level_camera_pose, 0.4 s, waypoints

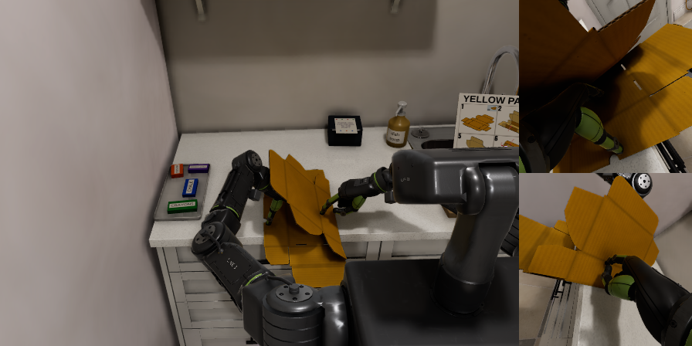R 211 791 925, -15 99 5, -93 -16 33, 0, tips 33 78 95, 29 111 120, 5 40 64, -10 38 59, -22 38 54. L 53 819 946, 3 100 1, -100 3 0, 96, tips 15 12 123, 21 -106 124, 4 -107 125, -13 -107 122, -28 -104 102. Base. Camera 1744, -2 56 82, 100 4 0
R553698481485599505407484533000t500500500i500500500m500500500r500500500l500500500 L513705486503600501400503500096t500500500i500500500m500500500r500500500l500500500 B500500500

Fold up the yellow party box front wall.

R558698481486599504407486533000t500500501i498498501m500500501 L513708486502600500400502500096t501497501m499497501 B501500500
